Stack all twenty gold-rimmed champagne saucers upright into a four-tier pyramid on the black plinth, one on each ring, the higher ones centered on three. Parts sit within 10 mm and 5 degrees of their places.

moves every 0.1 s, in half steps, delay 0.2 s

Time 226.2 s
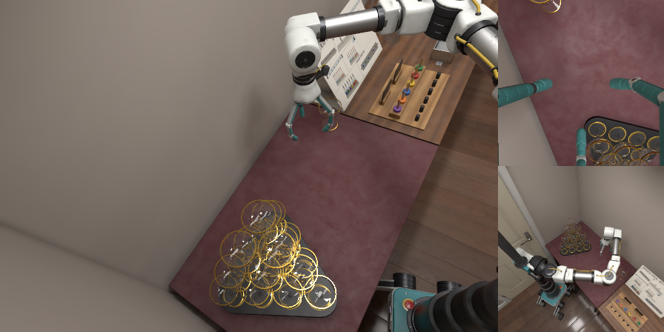C556 R509699408500600499522500402094t500447699i546527700m454527700e599629420

R552566605501490502500
R551564603501488502500
R552564605501490502500
R551564603501490502500
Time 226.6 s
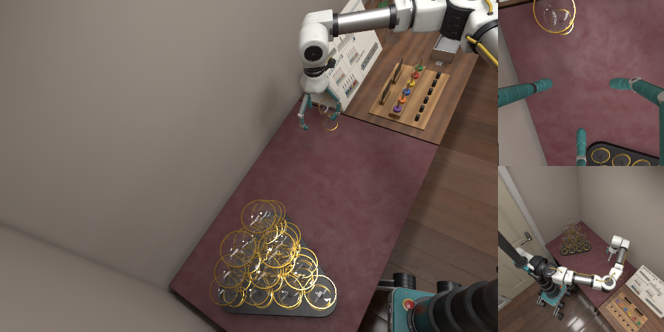C556 R518711427500600499528499404094t500447699i546527700m454527700e607631420

R550564601503490501500
R548560598502490499500
R542552585502490499500
R536542570
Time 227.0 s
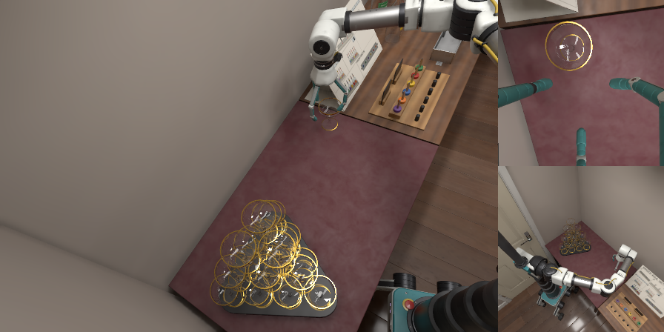C556 R526723446500600499534500406094t500447699i546527700m454527700e611633420

R525528548501494502500
R518516531
R510508515
hold
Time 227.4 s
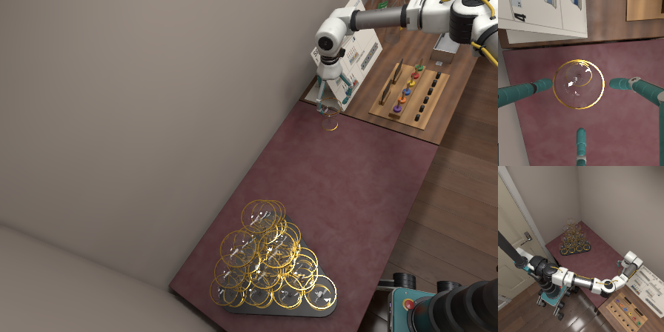C556 R532731458500600499539499408094t500447699i546527700m454527700e610635420

hold
hold
R501510497t500497501i502501500m498501500
R499522498
